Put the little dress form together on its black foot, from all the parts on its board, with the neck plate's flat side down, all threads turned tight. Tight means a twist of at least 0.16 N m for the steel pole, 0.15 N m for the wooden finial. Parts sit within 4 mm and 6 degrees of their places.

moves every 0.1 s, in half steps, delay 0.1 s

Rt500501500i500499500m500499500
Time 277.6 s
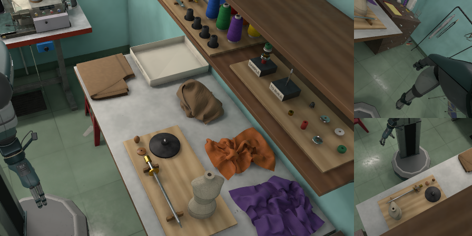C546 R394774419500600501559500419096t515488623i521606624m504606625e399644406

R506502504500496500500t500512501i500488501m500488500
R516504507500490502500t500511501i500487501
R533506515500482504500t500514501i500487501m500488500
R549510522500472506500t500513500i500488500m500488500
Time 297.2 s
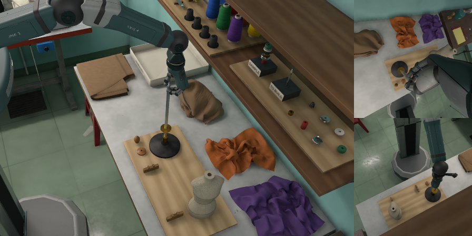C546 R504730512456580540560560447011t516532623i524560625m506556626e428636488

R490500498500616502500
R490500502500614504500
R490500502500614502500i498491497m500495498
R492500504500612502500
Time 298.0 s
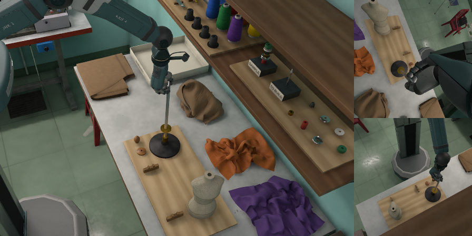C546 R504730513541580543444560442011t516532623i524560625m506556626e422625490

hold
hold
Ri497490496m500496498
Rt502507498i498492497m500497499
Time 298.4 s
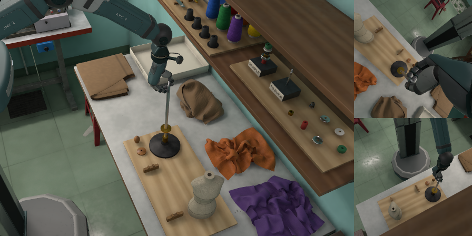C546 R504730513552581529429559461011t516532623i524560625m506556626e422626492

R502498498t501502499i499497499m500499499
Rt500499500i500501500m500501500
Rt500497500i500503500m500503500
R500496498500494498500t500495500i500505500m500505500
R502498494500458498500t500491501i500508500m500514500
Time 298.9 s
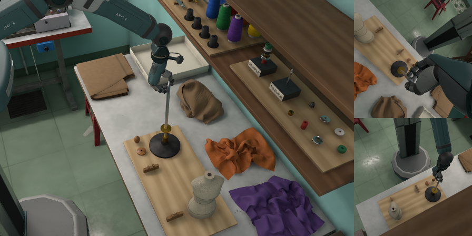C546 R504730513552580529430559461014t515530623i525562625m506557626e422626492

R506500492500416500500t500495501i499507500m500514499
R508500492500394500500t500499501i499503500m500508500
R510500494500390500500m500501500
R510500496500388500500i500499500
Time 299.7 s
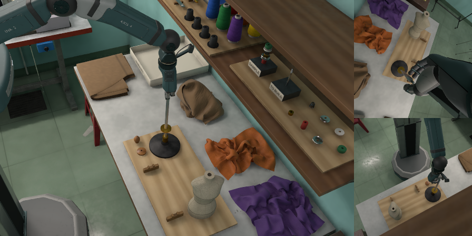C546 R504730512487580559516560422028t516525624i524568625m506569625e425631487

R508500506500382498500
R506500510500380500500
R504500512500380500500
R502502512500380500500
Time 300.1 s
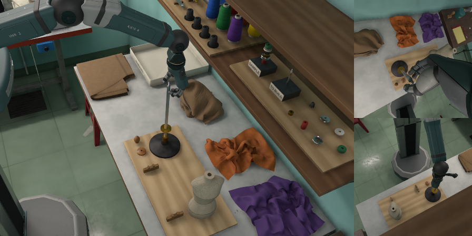C546 R504730513448580530569560460028t516525624i524568625m506568625e429639488

R500500510500378500500
R496500510500376500500
R494500510500376500500
R492500508500376500500
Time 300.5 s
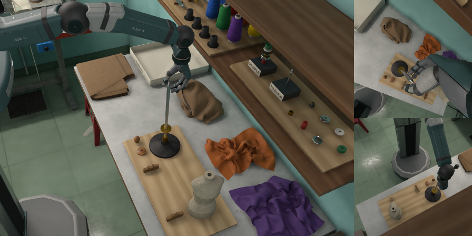C546 R505730513443580480575560527028t516525624i524568625m506568625e430648492

R492500508500376500500
R490500506500376500500
R490498502500378500500
R488498500500378500500
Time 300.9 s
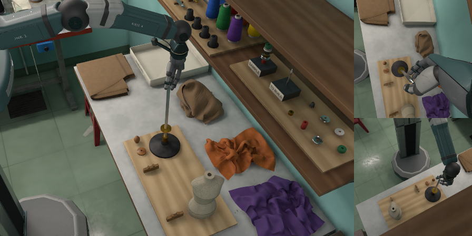C546 R504730513479580444528560575028t516525624i524568625m506568625e429646495

R488500498500380500500
R490500496500380502500
R492500494500382502500
R492498492500382500500
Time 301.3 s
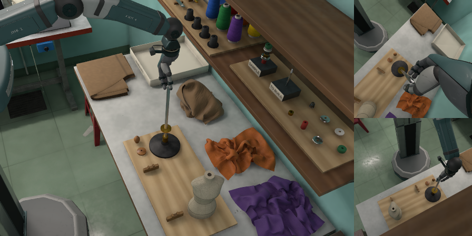C546 R504730513529580447462560570028t516525624i524568625m506568625e426637497

R494500490500384500500
R496500490500386500500
R498500490500394500500
R500498494500432500500
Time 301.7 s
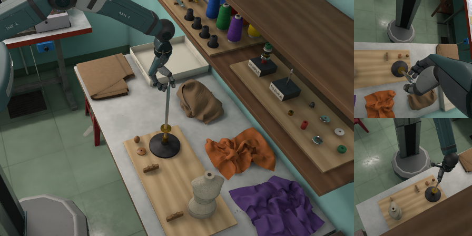C546 R504730513558580485423560519028t516525624i524568625m506568625e422629495

R500500498
R500500500500496502500
hold
R500500500500500500500
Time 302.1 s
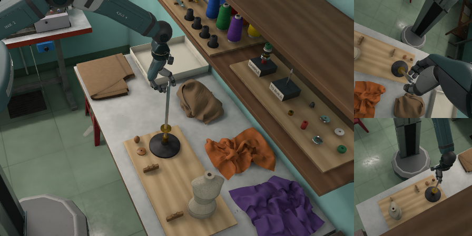C546 R504730513560580503420560495028t516525624i524568625m506568625e422627494

hold
hold
Rt500504500i500495500m500495500
R500502502
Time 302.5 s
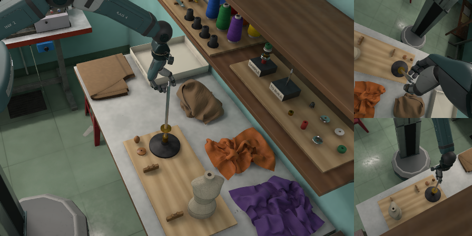C546 R504730513560580503420560495028t516525624i524568625m506568625e422627494

Rt500504500i500495500m500495500
R500502500t499504500i500495500m500495500
Rt499504500i500495500m500495500
Rt500499500i500499500m500495500
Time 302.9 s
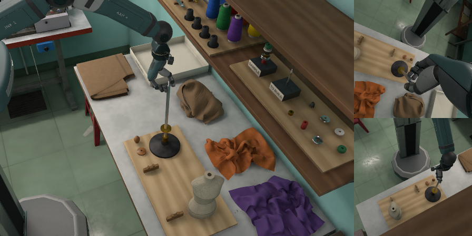C546 R504730513560580503420560495017t515530624i524562626m506562625e422627494

Rm500494500
Rm500494499
Rm500493499
Rm500493499
Rm500493499
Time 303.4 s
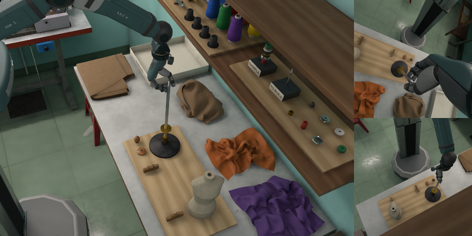C546 R504730513560580503420560495017t516528625i524562626m506558626e422627494

R502500500500506500500t500505499i500497499m500498498
R502500502500544500500t500510498i499495499m500497497
R502500506500586500500t501514496i499493498m500495496
R504500508500608498500t501511497
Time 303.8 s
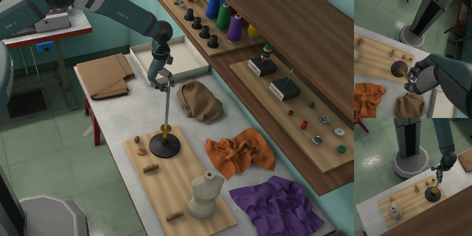C546 R504730513560580497420560504014t516530624i524561625m506556626e422628494

R506500508500614498500t502511497i499493498m499493497
R506500506500618498500
R508500506500620498500
R508502504500620498500t503509498i498492497m500496499
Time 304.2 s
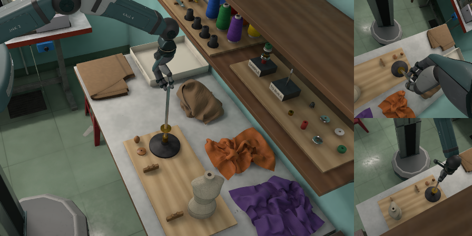C546 R504730513540580455446560559009t514533623i525561626m506553624e425635497

R510502502500620498500
R510500500500622498500
R510500498500624500500
R508502496500624500500
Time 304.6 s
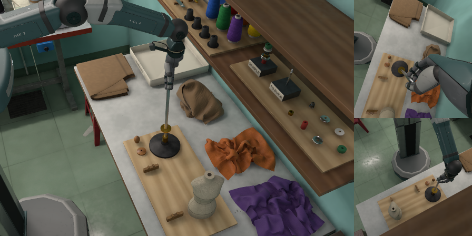C546 R505730513492580440509560579009t514533623i525561625m506553625e428645496

R508502494500624498500
R506502492500626498500
R504502490500626500500
R504502490500624500500t504509498m500498499
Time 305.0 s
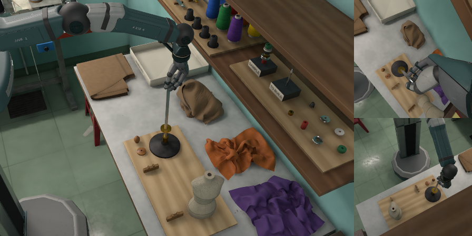C546 R505730513449580467567560543008t514533623i525561625m506552625e430649493

R500500490500622500500
R498500490500622500500
R496502490500622502500
R494502492500620502500
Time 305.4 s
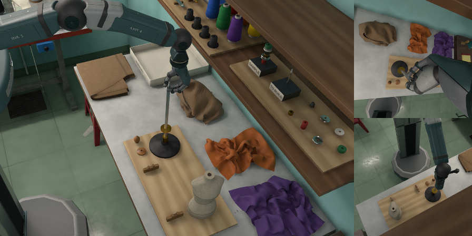C546 R504730513443580518577560477008t514533623i525561625m505553624e429641489

R492502494500618502500
R492502494500616502500
R490502496500616502500
R490502498500614502500t505509498i497491497m501499500
